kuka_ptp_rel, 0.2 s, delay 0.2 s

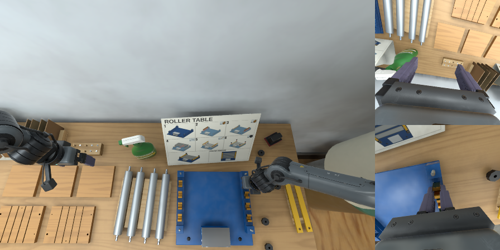R joints 45 53 -103 102 -43 -34 -53, 270 -277 71, 0 0 -100, -1 -100 0, 17. L joints 39 78 -53 122 -84 -15 131, 329 390 312, 0 0 -100, 0 100 0, 94. Torso joints 706. Base. Head 0 69. Camera 216 0 964, 36 0 -93, 0 -100 0

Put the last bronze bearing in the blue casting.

R: PTP_REL {A1 -0.63, A2 -0.65, A3 -0.20, A4 -1.47, A5 1.13, A6 0.34, A7 -0.89}
R: GRIP(8.4)
